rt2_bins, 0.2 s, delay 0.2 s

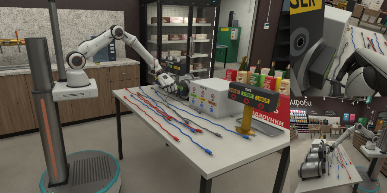R 808 -17 862, 37 5 -93, 12 -99 -1, 2, tips 26 47 156, 26 76 158, 9 64 88, -14 61 79, -31 59 72. Base. Camera 127 -1452 1362, 27 91 -32, 96 -29 -1

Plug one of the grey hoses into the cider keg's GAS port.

0 130 129 130 128 128 128 255 128 128 128 128 128 128 128 128 128 128 128 128 128 128 128 128 128 128
